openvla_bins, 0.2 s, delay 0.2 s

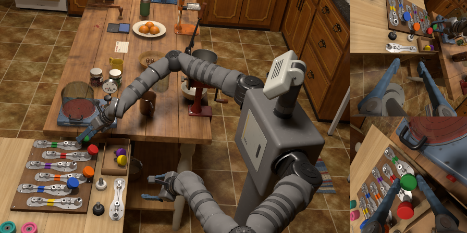R -414 98 1884, -68 54 50, 49 -18 85, 46. L -97 272 1561, -58 18 79, 30 -86 42, 53. Camera 1346, 9 -76 -65

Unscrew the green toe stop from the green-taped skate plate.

128 127 127 183 78 85 77 128 128 128 128 128 128 110
